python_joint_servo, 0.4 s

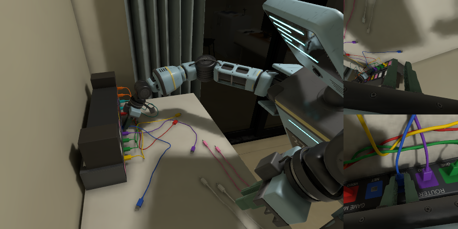R joints 131 53 -114 62 99 -48 8, 703 -494 830, 48 0 -87, 0 100 0, 15. L joints 132 48 -61 112 -77 91 -165, 487 159 1092, 30 -41 -86, 80 60 0, 14. Torso joints 324. Base. Camera 667 344 1433, -19 -81 -56, -97 24 -2
right.servo_j([2.278, 0.917, -1.996, 1.075, 1.732, -0.836, 0.145])
right.gripper.move(0.015)
left.servo_j([2.300, 0.836, -1.071, 1.949, -1.351, 1.581, -2.873])
left.gripper.move(0.014)
torso.move(0.324)
base.move(0.000, 0.000, 0.000)

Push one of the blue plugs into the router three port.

right.servo_j([2.281, 0.933, -1.997, 1.106, 1.707, -0.808, 0.170])
right.gripper.move(0.028)
base.move(0.000, 0.000, 0.001)
